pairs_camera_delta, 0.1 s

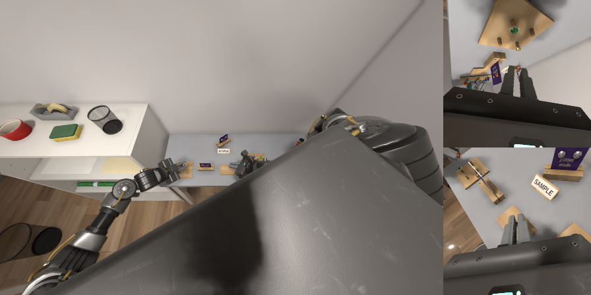R 54 96 793, -65 1 76, 50 -75 43, 5. L -196 91 770, 51 -20 83, -46 -89 7, 12. Base. Head -30 60. Camera 789, 0 -50 -87

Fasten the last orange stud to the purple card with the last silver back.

R: position x=-4 y=-2 z=-6 rotation rx=+0.1 ry=+0.0 rz=+0.0 grip=-4 | L: position x=+15 y=+8 z=-4 rotation rx=+5.5 ry=-2.6 rz=+8.4 grip=-12 | base forward=+0 left=+0 turn_left=+0.0
